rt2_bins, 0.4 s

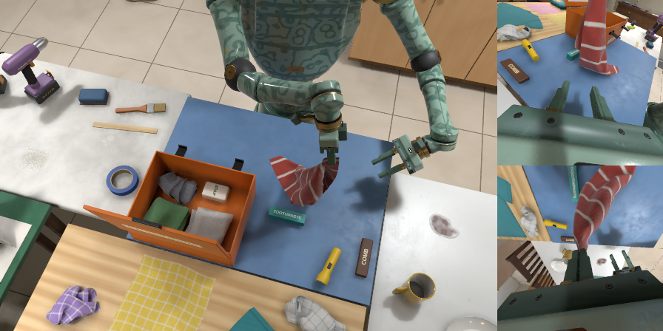R 549 93 313, 28 19 -94, -96 10 -27, 2. L 480 269 141, 30 -84 -45, -94 -33 0, 39. Base. Camera 1149 -86 1368, -47 -4 -88, -5 100 -2

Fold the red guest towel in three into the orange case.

0 105 126 149 130 133 125 255 125 113 134 113 127 95 164 128 128 128
